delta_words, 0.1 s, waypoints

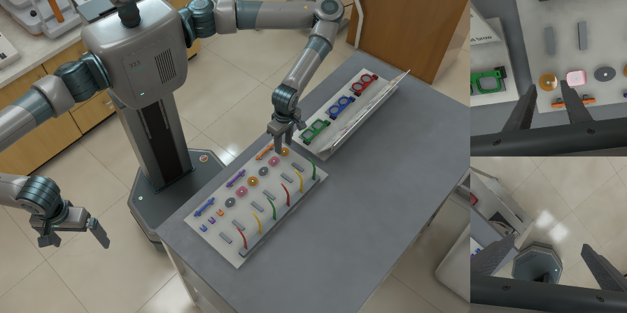R -490 1050 479, 0 100 0, -100 0 6, 128. L 94 1265 939, 0 100 0, -70 0 -72, 46. Base. Camera 1316, -5 81 58, 100 7 0

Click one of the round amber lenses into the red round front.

R right 0 tipaway 0 L down 1 tipaway 0 B500500500
